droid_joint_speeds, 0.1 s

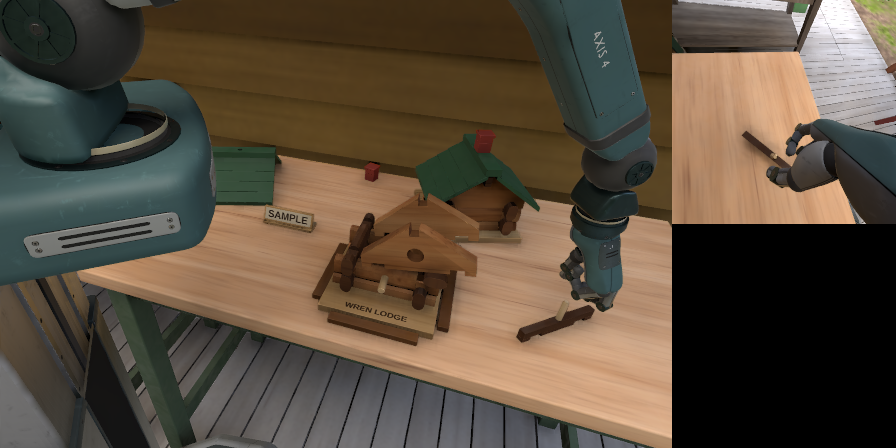R joints 12 67 76 30 80, 664 -96 928, 13 58 -80, 3 -81 -58, 0, tips 23 42 124, 23 67 95, 5 42 69. Torso joints 834. Base. Camera 132 -428 1375, 30 76 -57, 93 -35 2

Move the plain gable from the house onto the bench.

[-0.06, -0.34, 0.40, 0.03, -0.20, 1.00, 0.074, 0.168, -0.159, -0.008, -0.018, -0.013, 0.000, 0.000, 0.000, 0.000, 0.000, 0.000, 0.00]
